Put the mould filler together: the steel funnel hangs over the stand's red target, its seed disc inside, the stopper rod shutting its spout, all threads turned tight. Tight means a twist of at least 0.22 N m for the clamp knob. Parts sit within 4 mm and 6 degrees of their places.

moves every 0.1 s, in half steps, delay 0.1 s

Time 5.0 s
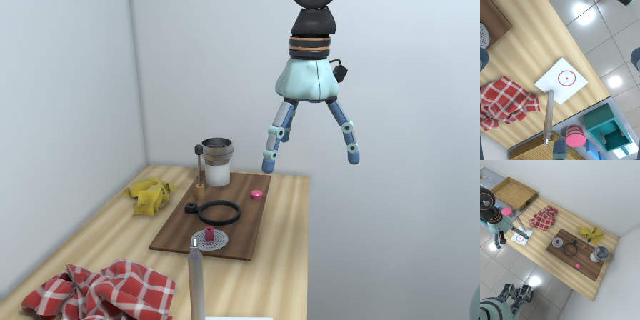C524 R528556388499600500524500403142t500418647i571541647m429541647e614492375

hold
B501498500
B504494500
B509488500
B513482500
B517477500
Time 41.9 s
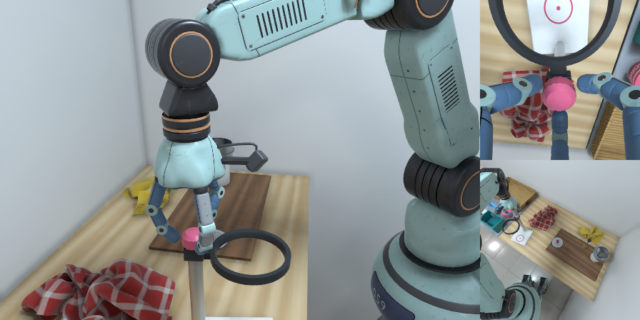C524 R486576360500600500445500417040t500472646i524514646m476514646e563498395

R500500500499382498500
R500500500499382498500
R500500500498384501500
R500500500498382501500
R500500500500384500500
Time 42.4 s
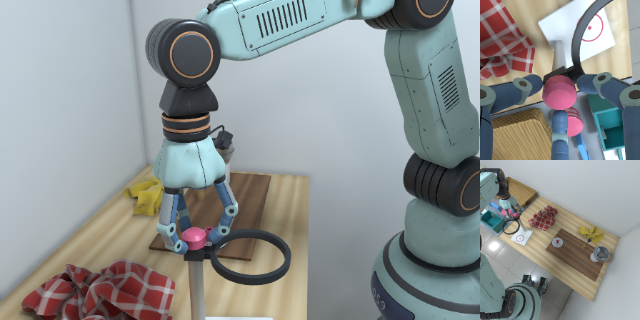C524 R486576359500600500551500414040t500472646i524514646m476514646e563498395

R500500500500384500500t500504500i496498500m503498500
R500500500500386500500t500509500
R500500500500396500500t500503500i496498500m503498500
R500500500500434500500t500504500i496498500m504498500
Rt500498500i501500500
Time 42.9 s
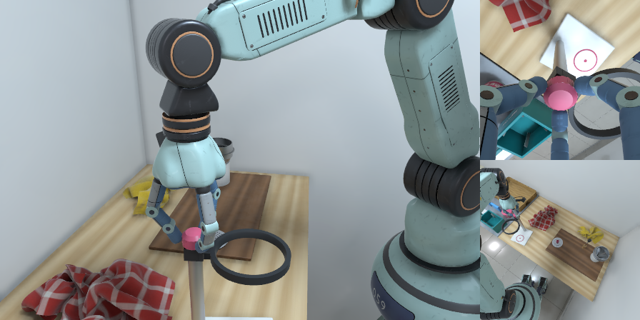C524 R486576360500600500600500509033t500476646i521513647m479512646e563498395

R500500500500496500500i501499500m504498500
Rt500505498i493495497m505497498
Rt500515494i481488491m516491491
R500500500500510500500t500516493i479487489m519490489
R500500500500550500500t500517492i478486487m521488487
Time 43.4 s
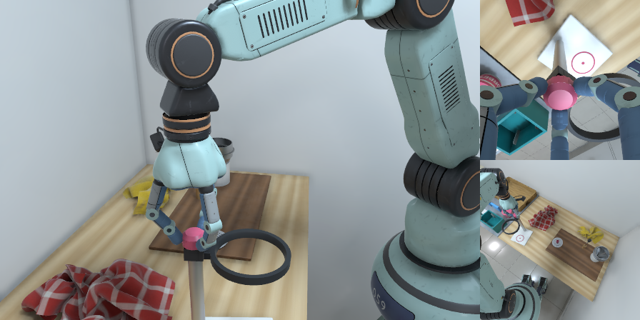C524 R486576360500600500599500512029t500478646i520512646m481510646e563498395

R500500500500594500500m520489488
R501500502500612500500
R501500502500616500500t500519491i475485485m523487486
R500500500500620500500t500521490i473484483m526486484
R500500500500620500500t500524488i471482480m528484481
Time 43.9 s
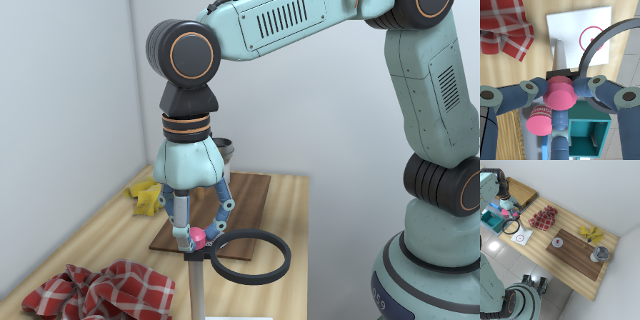C524 R486577360500600500571500429028t500478646i519512646m482510645e563498395

R500500500502618499500
R500500500502616499500
R502498499501616502500
R502498499501618502500
R502500499500618500500
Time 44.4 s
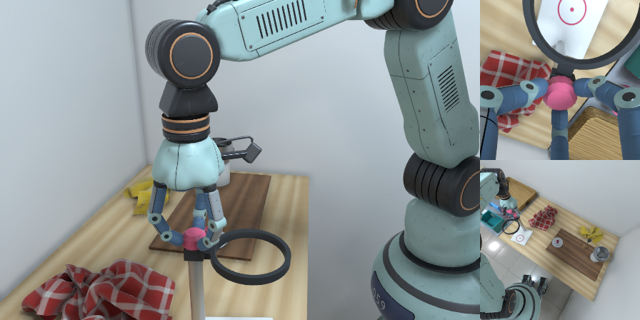C524 R486577360500600500468500405027t500478646i518512646m482510645e563498395

R502500499500618500500
R502498499500618500500
R502498499500618500500
R501500497501616502500
R501498497501618502500
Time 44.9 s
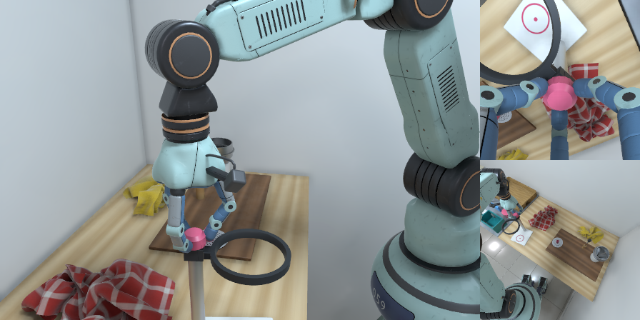C524 R486577360500600500401500487027t500478646i518512646m482510645e563498395

R501498497500618500500
R501500497500620500500
R499500498503620501500
R499498498503616501500
R499498498500616500500
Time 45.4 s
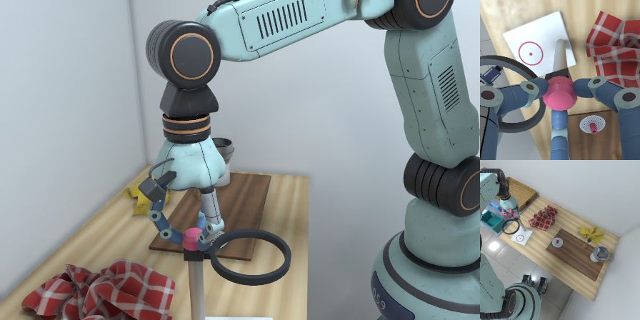C524 R486577360500600500445500583027t500479646i518513646m482510645e563498395

R499500498500618500500t500518491i478484486m522488487
R499500498501620502500t500506498i492494497m508496497
R499498498501602502500t500499500i501500500m499500500
R500500500500520500500t500497500i502501500m498501500
R500500500500432500500t500496500i502502500m497501500
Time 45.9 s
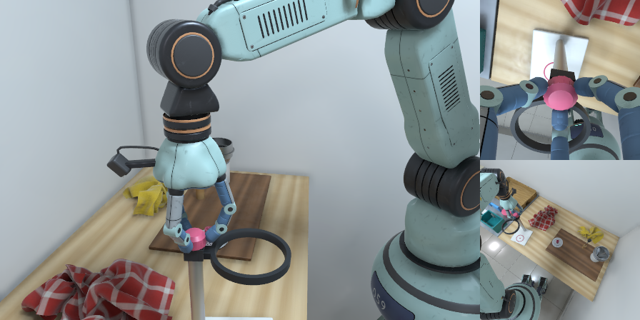C524 R486577360500600500537500593031t500477646i520514647m480511646e563498395

R500500500500390500500
R500500500500382500500t500499500i501501500
R500500500499382498500i501500500
R500500500499380498500t500499500i502500500m499501500
R498500501500382500500t500498500i503499500m498502500
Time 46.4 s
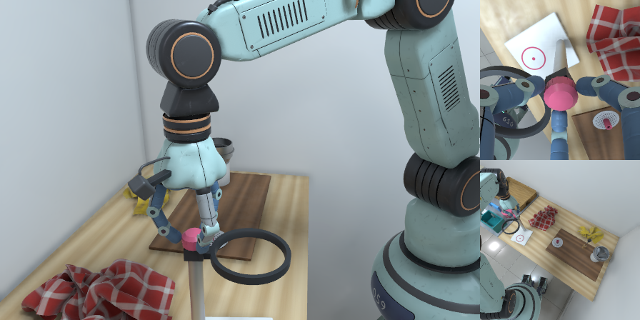C524 R486577360500600500441500580036t500474646i522515646m478512646e563498395

R500500500500382500500
R500500500499384498500
R500500500499382498500
R500500500499382498500
R500500500499380498500
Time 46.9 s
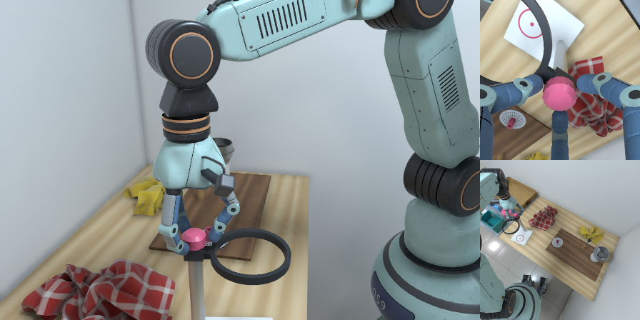C524 R486577360500600500402500482040t500472646i524514646m476514646e563498395

R500500500498382501500
R500500500498384501500
R500500500500384500500
R500500500499382498500
R500500500499382498500
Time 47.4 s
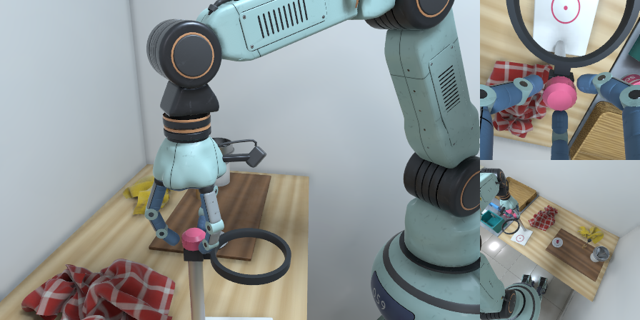C524 R486577360500600500462500407040t500472646i524514646m476514646e563498395

R500500500500382500500
R500500500500382500500
R500500500500384500500
R500502500500382500500
R500500500499382498500t500504500i495497500m504498500
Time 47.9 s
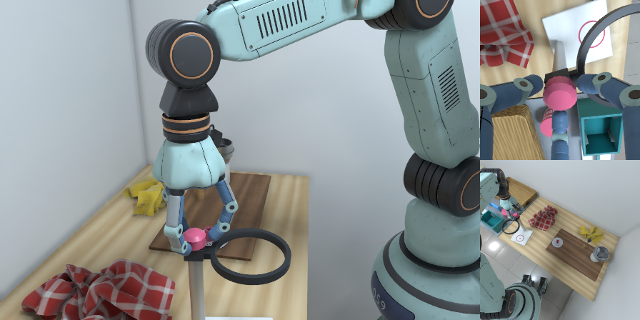C524 R486577360500600500567500425040t500472646i524514646m476514646e563498395

R500500500499384498500t500502500i497499499m502499499
R500500500498392501500t500509497i487493495m512493495
R500500500498432501500t500503501i496498501m503498501
R500500500500476500500t500500501i502500501m497502502
Rt500507498i491493496m509496497
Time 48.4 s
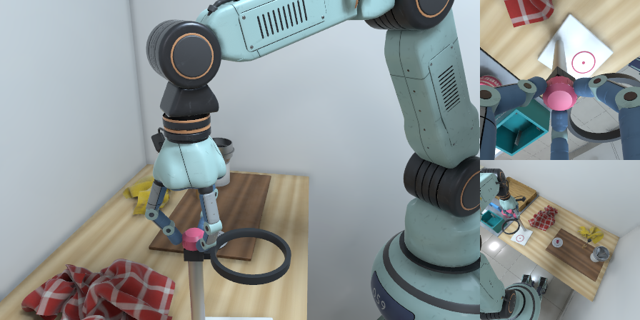C524 R486577360500600500599500511030t500476645i519513646m480511645e563498395

Rt500517491i479486486m522489487
Rt500517491i478485486m522487487
Rt500515493i481487488m518489490
R500498500500526500500t500515493i480486488m518489490
R500498500500572500500m519489490
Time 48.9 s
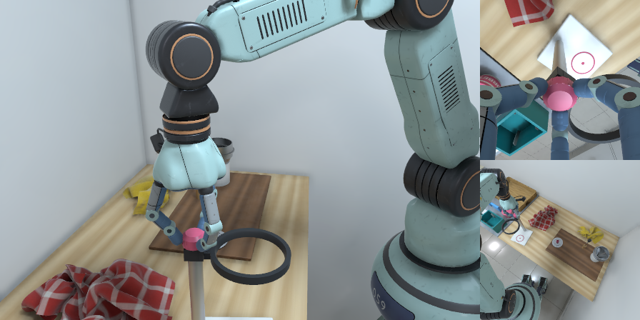C524 R486577360500600500599500513028t500478645i518512645m481511645e563498395

R500498500500602500500t500516492i479487487m519488489
R500498500501612502500t500518492i476487486m520487488
R500498500501616502500t500520490i473485483m523485486
R500498500500616500500t500522489i472484481m524484484
R500498500500614500500
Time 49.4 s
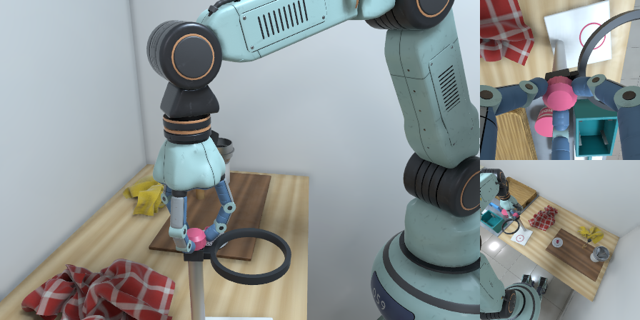C524 R486577360500600500565500424027t500478645i519510645m482511645e563497395

R500498500502616499500i472485481
R500498500500616500500
R500498500500616500500
R502498499500616500500
R502498499500614500500
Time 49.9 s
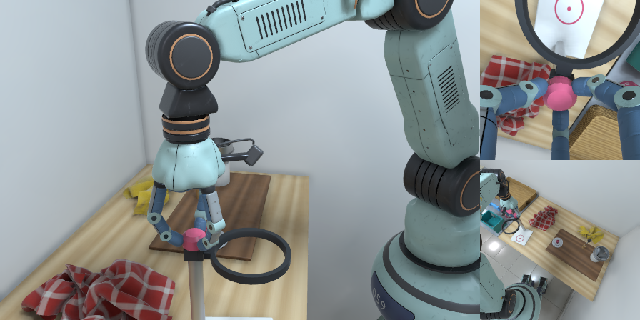C524 R486577360500600500461500408027t500478645i519510645m482511645e563498395

R502498499500614500500
R502498499502616499500
R502498499502614499500
R502498499501614502500i472485481m523483484
R502498499501600502500
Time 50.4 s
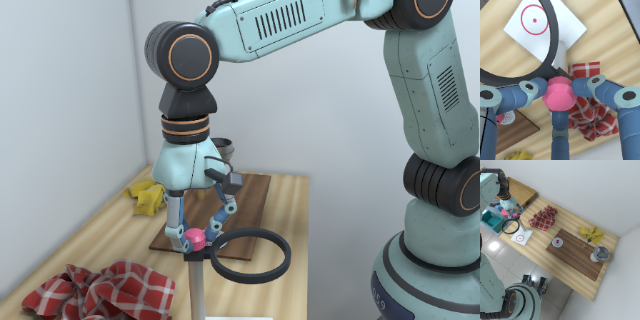C524 R486577360500600500400500491027t500478645i519511645m482511645e563498395

R501498497500574500500
R501498497500556500500
R502498499500550500500
R502498499500550500500
R499498498500550500500
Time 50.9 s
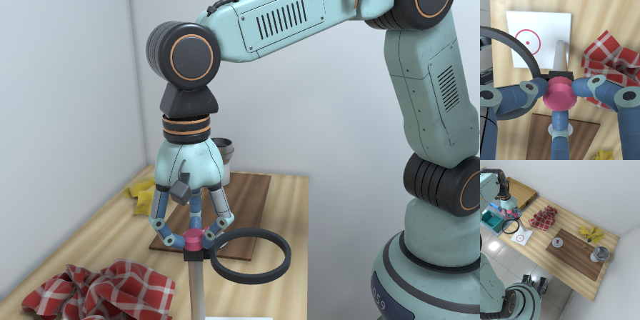C524 R486577360500600500415500552027t500478645i519511645m482511645e563498395

R501498497500550500500
R501498497500552500500
R499498498500552500500t500521488i470487481m522482485
R499498498501552502500
R499498498501544502500i469489481m520479485
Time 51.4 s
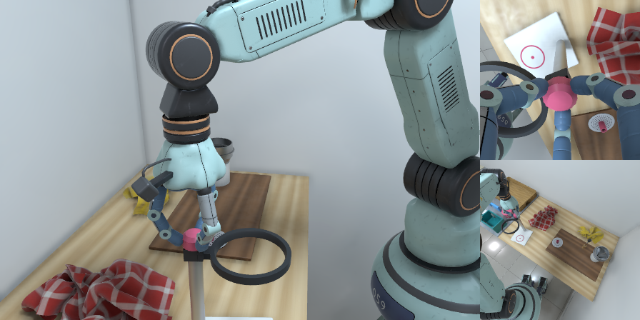C524 R486577360500600500448501586027t500479645i520508645m484513645e563498395

R499498498500530500500
R499498498500522500500i468491480m518476485
R499498498500520500500
R500498500500518500500t501520489i467492480m517475485
R500500500500500500500
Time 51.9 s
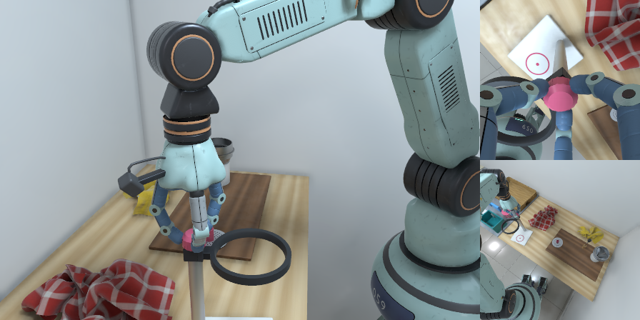C524 R486577360500600500469500595027t500479644i520508645m484515645e563498395

Rt501520489i466493480m517474485
hold
Rt501520489i466494480m517473484
hold
Rt501519490i469491481m518477485
Rt500509496i486496494m509491495
R502496499t500499500i501500500m500501500
Rt500497500i502501500m498501500
Rt500496500i503503500m496501500
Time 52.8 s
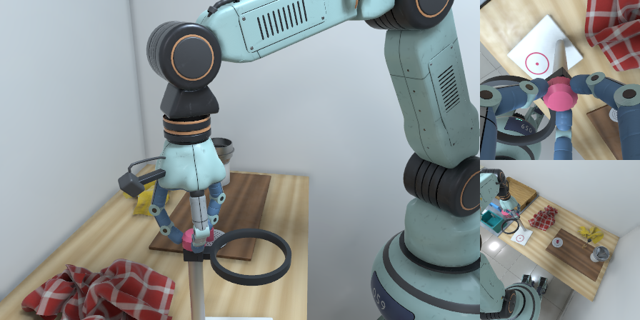C524 R486577360500600500468500595029t500478645i521508645m484515645e563498395

R500498500t500490501i506506501m490502501
Ri508508501m489502501
Ri505506501m491501501
Rt500497501
R500494500
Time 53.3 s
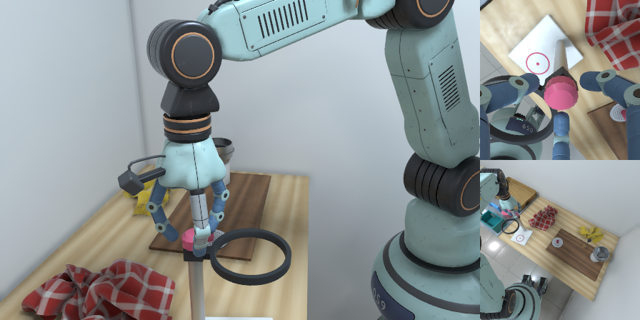C524 R486577360500600500469500595049t500468646i529516646m473517646e563497395

R500476500
R499460507500498500500t500490500i509505500m491505500
R501456528500496500500t500478500i519511500m481511500
R500460556500494500500t500470500i526515500m473515500
R499472591500492500500i521512500
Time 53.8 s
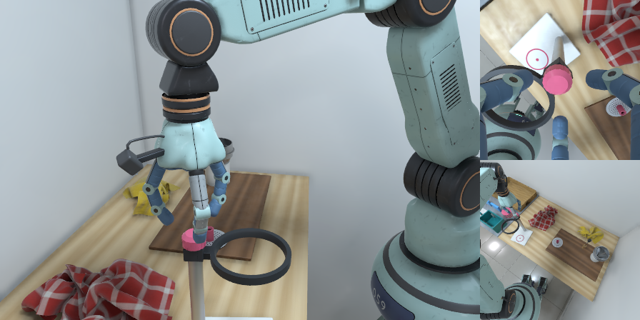C524 R486569362500600500468500595068t500457647i536521647m464521647e565496397

R501484617500490500500
R502492629500488500500
R501494634502488499500m499501500
R499498633502488499500
R499502633502486499500
